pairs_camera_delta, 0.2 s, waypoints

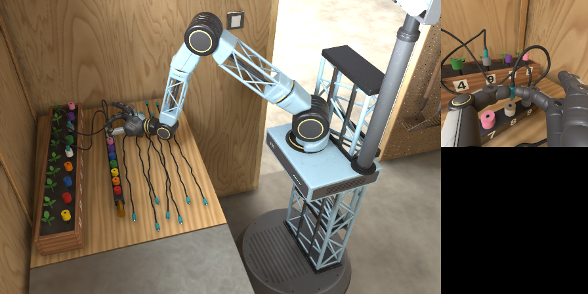R -486 -107 1765, -96 -9 27, 26 -63 73, 4, tips 0 -18 158, 30 95 176, 0 9 162, -30 108 171. Base. Camera 2073, 2 -75 -66

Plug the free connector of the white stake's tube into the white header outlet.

position x=-2 y=+7 z=+4 rotation rx=+0.2 ry=-1.5 rz=+1.7 grip=-4 thumb thumb_x=+0 thumb_y=+24 thumb_z=-17 index index_x=+0 index_y=+1 index_z=-1 middle middle_x=+0 middle_y=-39 middle_z=-35 ring ring_x=+0 ring_y=+0 ring_z=-1 | base forward=+0 left=+0 turn_left=+0.0
